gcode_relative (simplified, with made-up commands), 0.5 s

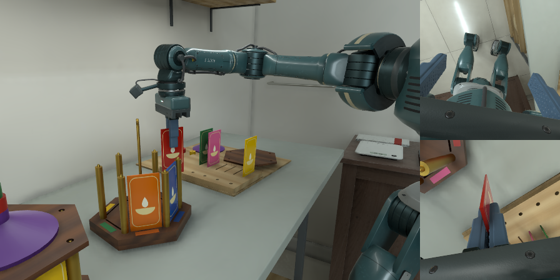R 464 -453 138, -1 -2 -100, 1 -100 2, 2. L 352 26 451, 0 0 -100, 0 -100 0, 110. Base. Camera 750 254 345, -47 -84 -26, -87 49 1

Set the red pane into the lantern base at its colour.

T1 G91 G1 X92.2 Y25.2 Z-10.1 A0.5 B0.0 C-10.8 S0.1
